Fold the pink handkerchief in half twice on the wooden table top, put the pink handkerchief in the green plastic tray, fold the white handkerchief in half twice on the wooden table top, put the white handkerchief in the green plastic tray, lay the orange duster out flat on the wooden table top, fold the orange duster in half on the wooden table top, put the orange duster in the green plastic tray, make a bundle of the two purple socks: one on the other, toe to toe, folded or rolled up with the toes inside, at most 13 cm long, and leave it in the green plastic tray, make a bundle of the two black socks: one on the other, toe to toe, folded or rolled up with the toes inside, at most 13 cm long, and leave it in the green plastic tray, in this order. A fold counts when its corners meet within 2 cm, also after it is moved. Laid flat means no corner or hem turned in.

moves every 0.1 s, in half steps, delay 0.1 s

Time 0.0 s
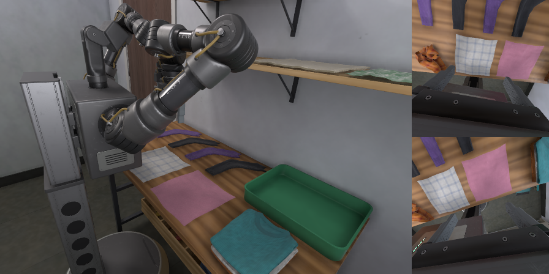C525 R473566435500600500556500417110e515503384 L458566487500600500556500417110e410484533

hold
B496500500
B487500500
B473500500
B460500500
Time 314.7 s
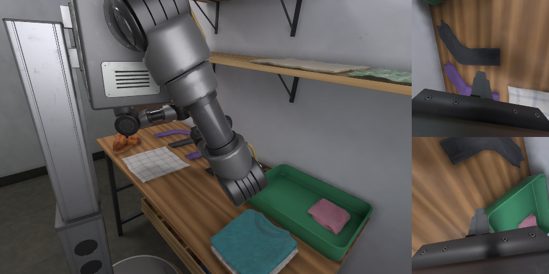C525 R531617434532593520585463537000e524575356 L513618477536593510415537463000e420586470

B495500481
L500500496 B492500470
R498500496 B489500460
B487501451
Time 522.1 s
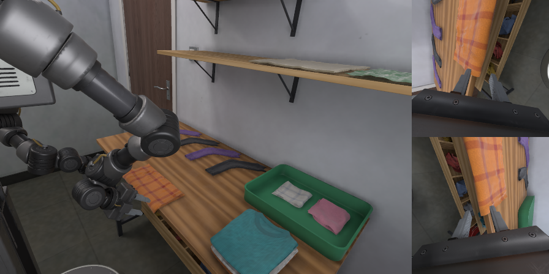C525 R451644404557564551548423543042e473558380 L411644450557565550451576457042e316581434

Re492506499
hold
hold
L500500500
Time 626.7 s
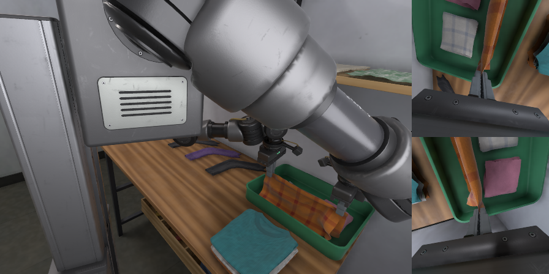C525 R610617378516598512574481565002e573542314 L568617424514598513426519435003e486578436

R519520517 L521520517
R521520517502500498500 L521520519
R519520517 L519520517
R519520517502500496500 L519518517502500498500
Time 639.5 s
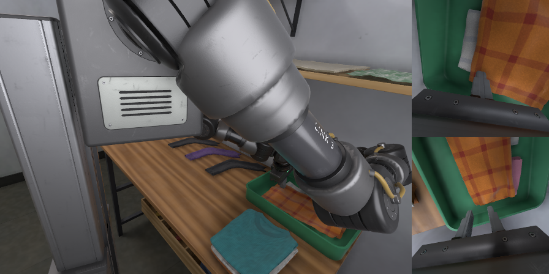C525 R612624380517598513573478565033e562555319 L591643442528593525431538439000e502570434

hold
L500500500
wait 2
L502500502
L504500504
L508500506
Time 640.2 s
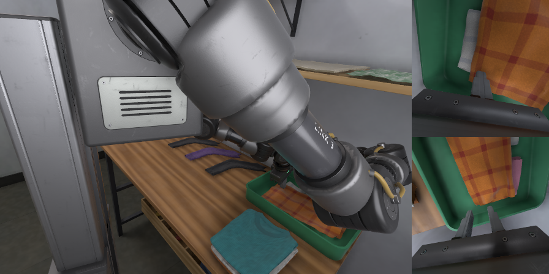C525 R612623380517598513573478565033e562555319 L591643443528593525431538439000e502570434

L508500506
L508500506502500498500
L508500506
L507500508
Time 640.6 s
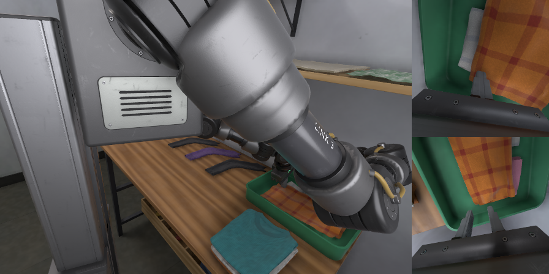C525 R612624380517598513573478565033e562555319 L593643444529592525431539439000e503568435

L508500506
L506500504
L504500502
hold
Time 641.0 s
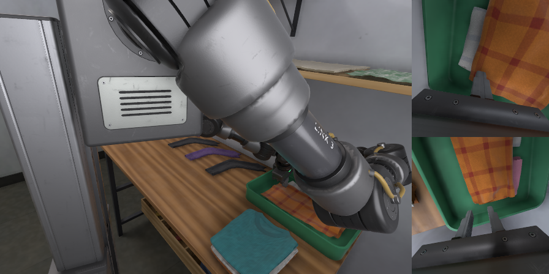C525 R612624380517598513573478565033e562555319 L594643445529592526431539439000e505567435

hold
L498488500
L496478500500500502510
L492470497498500502507
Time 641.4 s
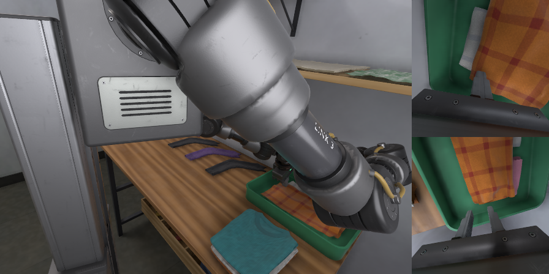C525 R612624380517598513573478565033e562555319 L594642445529592526431539439000e505567435

L488470495498500502509
L479472489496500504500
L469474482494500508505
L460474473491500509500
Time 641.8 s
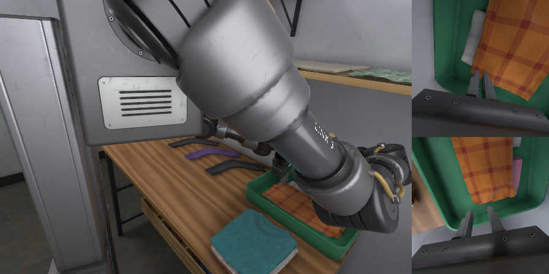C525 R612624380517598513573478565033e562555319 L591636444527593523430536438011e501570437

L450478467491500509503
L446486464491500509500
L448494467493502510500
L454506469495504508500
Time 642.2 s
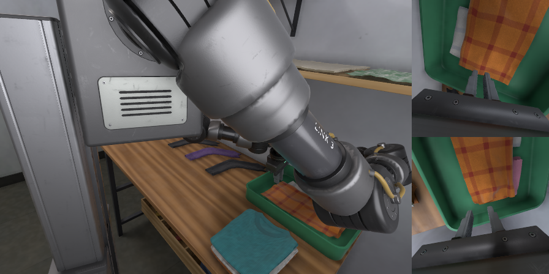C525 R612624380517598513573478565033e562555319 L581632437521596518428527436014e494574436

L460516473496506506500
L465522478496506506500
L471524480498506504503
L477522483498506504500
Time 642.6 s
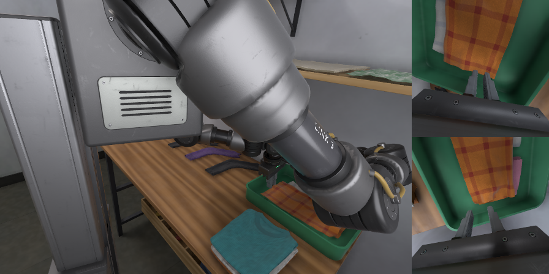C525 R612624380517598513573478565033e562555319 L573635432517597514424522439014e488578435

L479520487
L488512493498502502500
hold
hold
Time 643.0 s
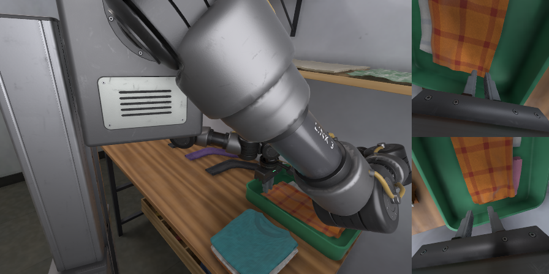C525 R612623380517598513573478565033e562555319 L570639430516598513423521440017e485579433

hold
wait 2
L498508500
L498516500
L498522500
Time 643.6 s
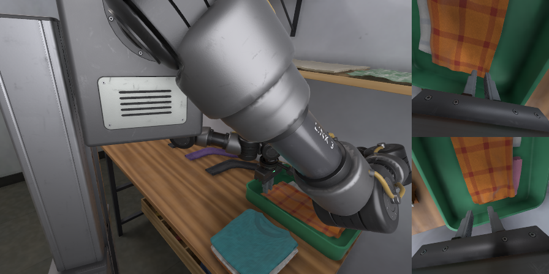C525 R612624380517598513573478565033e562555319 L570640430516598513422521440017e485579433

L498520502
L498512502
hold
hold
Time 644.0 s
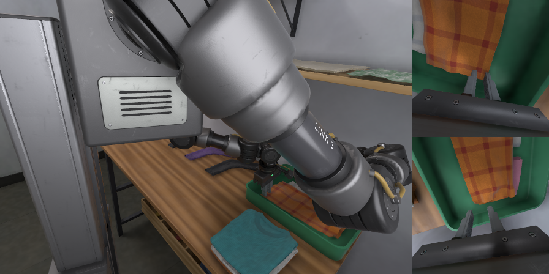C525 R612624380517598513573478565033e562555319 L570643430516598513422521440017e485579433

L500504500
L500508500
L500510500
L500508500
hold
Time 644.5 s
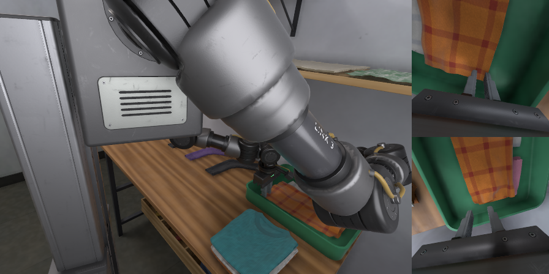C525 R612624380517598513573478565033e562555319 L570644430516598513422521440017e485579432

hold
hold
L502504502
hold
L506504504
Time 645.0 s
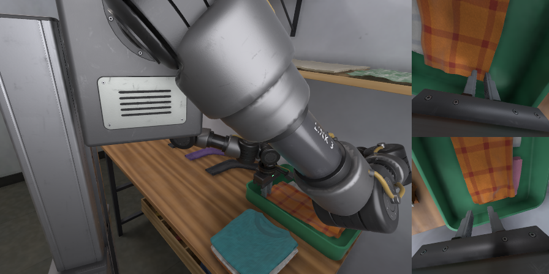C525 R612623380517598513573478565033e562555319 L570644430516598513422521440017e485579432

L508504506
L509504509
L509504509
L508504506
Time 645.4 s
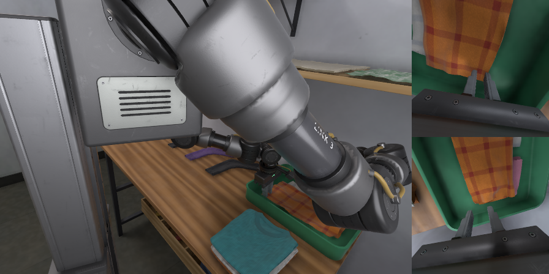C525 R611623380517598513573478565033e562555319 L571644431516598513422520440017e487578432

L506504504
hold
L502504502
L500504502500500500497
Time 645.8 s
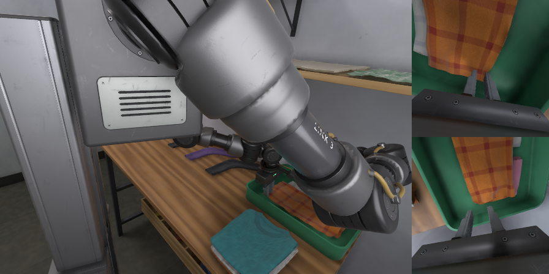C525 R611623380517598513573478565033e562555319 L572644432516598513422520440017e487578433

L500504502500500500509
hold
hold
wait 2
L502502502502500496507
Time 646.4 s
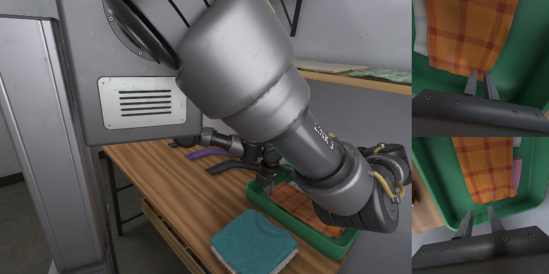C525 R612623380517598513573478565033e562555319 L572644432516598513422520440016e487578433

L504502504504500494518
L508500506504500494500
L507502508506500494516
L511500511506500492500
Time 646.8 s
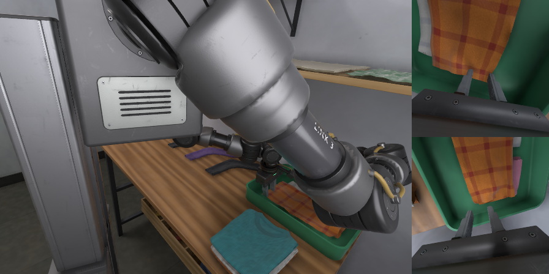C525 R611623380517598513573478565033e562555319 L573644432519597514423524441034e487578434

L511502511504500494515
L513502513
L511504513500500500504
L513504513
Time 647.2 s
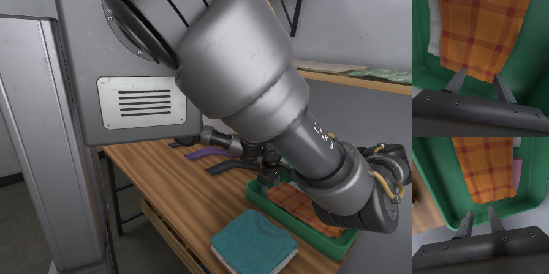C525 R611623380517598513573478565033e562555319 L576642434522596517424528441066e488577435

L513504513500500500500
L511504509
L509504509
hold
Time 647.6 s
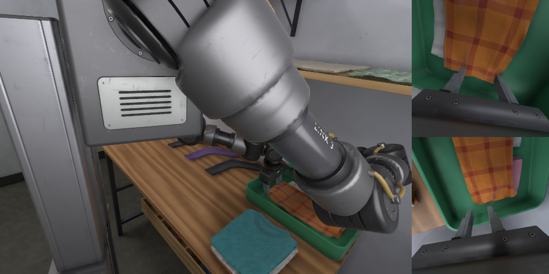C525 R612623380517598513573478565033e562555319 L578642436522596517424527441066e490576435

hold
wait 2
L502502504
L504502504
L506502506
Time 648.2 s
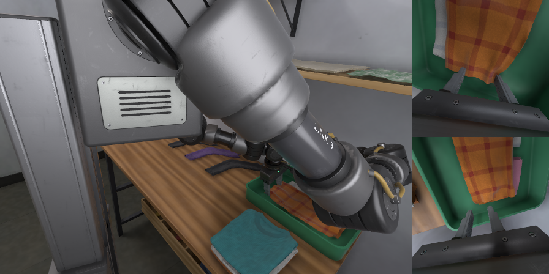C525 R611623380517598513573478565033e562555319 L579642437522596517424527441066e491576435

L506502506
L506502506500500500503
L506502504498500504503
L506502504496500506500
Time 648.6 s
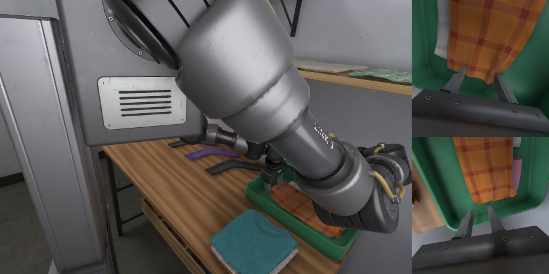C525 R612623380517598513573478565033e562555319 L580642438521596517424527441066e492576435

L504504502495500508500
L502504502496500506500
L500504502496500506500
L500504500496500504500
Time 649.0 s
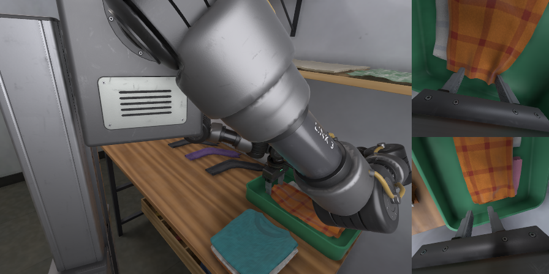C525 R612623380517598513573478565033e562555319 L581643438517598513423522440069e495574434

L500504500
hold
hold
L502504500498504504500
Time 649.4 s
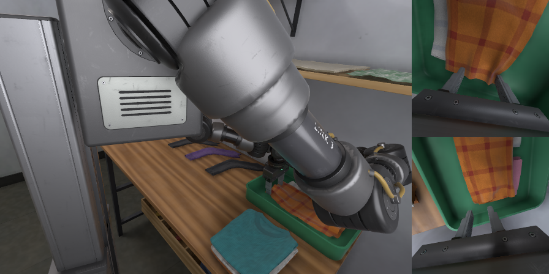C525 R612623380517598513573478565033e562555319 L581643438515598512422519440069e496573434

L502506498496506506500
L502506498495506508500
L502506500495506508500
L502506500495506508500
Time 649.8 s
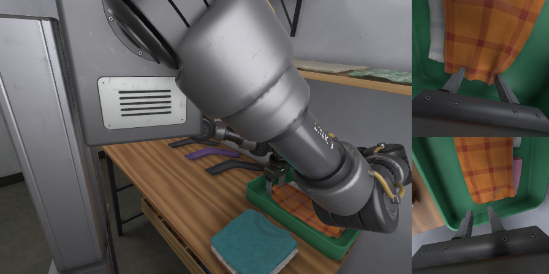C525 R612623380517598513573478565033e562555319 L581644438511599508419514442069e499572433

L502506498496506506500
hold
L500504500498502500500
hold
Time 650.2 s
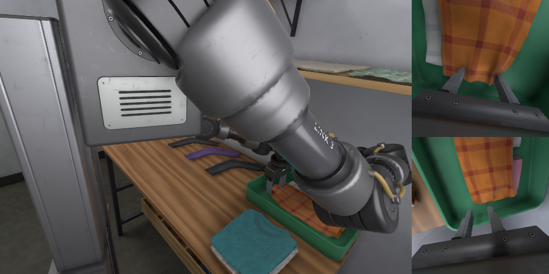C525 R612623380517598513573478565033e562555319 L581644438507600505417509445069e502569433

L500502500500500500500
hold
hold
L500502500500500500505
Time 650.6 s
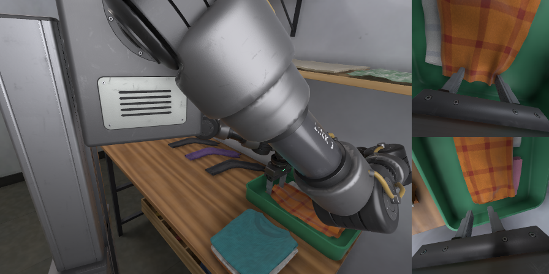C525 R612623380517598513573478565033e562555319 L581644438507600505417509445069e502569433

L502502502500500500508
L504504502
L504504502500500500503
L504502502
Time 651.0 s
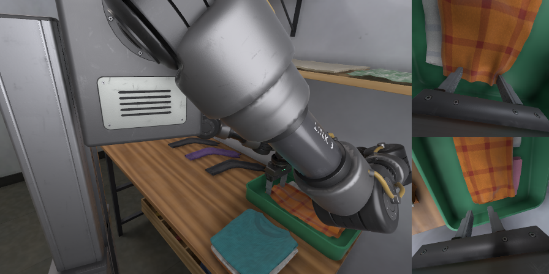C525 R611623380517598513573478565033e562555319 L582644438507600505417508445080e503569433

L504504502
hold
hold
L500502502
hold
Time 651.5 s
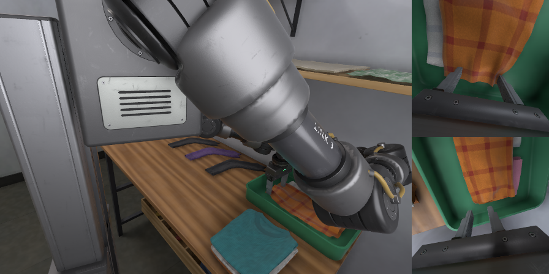C525 R612623380517598513573478565033e562555319 L582644438506600504417508445080e504568433

hold
L500504502500500502500
L500504502498500504500
L500506502498500504500
L500506502498500502500
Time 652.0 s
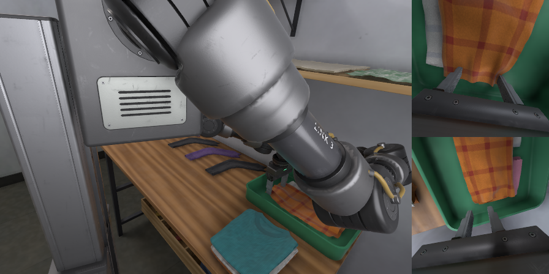C525 R611623380517598513573478565033e562555319 L582644438504600503417505445080e505567433

hold
L500504502500500500500
hold
hold
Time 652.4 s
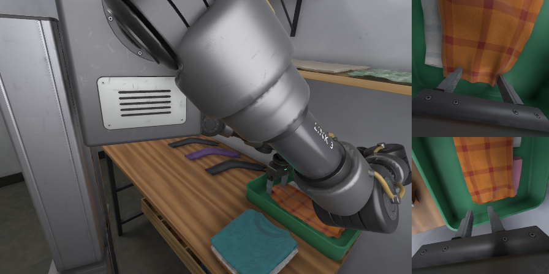C525 R611623380517598513573478565033e562555319 L582644438503600502417504445080e506566434

L500504502500500500503
L502504504500500500506
L504504504
L504504504500500500506
L504504504
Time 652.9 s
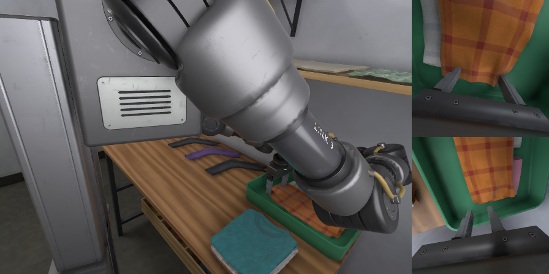C525 R611623380517598513573478565033e562555319 L583645439503600502417503445086e507566434

hold
hold
L502504502
hold
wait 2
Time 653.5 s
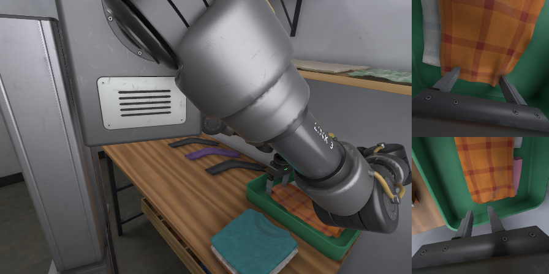C525 R611623380517598513573478565033e562555319 L583645439503600502417503445089e508565434

L502492502502500498500
L502480502504500496500
L500464500506498492500
L494456498507496488500
L488450495507496488500
